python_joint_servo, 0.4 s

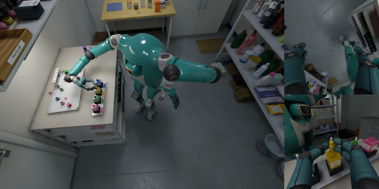R joints 43 57 -25 76 146 -95 1, 421 -217 975, -32 94 -11, 95 32 -4, 10, tips 0 -15 146, 12 12 147, -12 12 147. L joints 108 108 -58 113 -58 114 -51, 309 388 1193, 0 0 -100, 0 -100 0, 126, tips 0 75 145, 12 -74 147, -12 -74 147. Torso joints 465. Base. Camera 675 529 1874, -40 -34 -85, -59 81 -5
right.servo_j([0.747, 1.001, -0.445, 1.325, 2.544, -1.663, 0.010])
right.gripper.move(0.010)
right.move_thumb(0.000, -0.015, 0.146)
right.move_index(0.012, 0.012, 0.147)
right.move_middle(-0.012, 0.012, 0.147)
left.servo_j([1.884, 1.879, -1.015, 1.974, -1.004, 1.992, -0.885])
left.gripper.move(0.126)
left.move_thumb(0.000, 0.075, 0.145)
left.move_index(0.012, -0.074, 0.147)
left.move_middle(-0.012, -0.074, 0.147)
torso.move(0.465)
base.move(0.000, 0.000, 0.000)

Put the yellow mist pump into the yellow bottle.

right.servo_j([0.746, 0.998, -0.447, 1.321, 2.540, -1.664, 0.005])
right.gripper.move(0.000)
right.move_thumb(0.000, -0.012, 0.145)
right.move_index(0.012, 0.009, 0.146)
right.move_middle(-0.012, 0.010, 0.146)
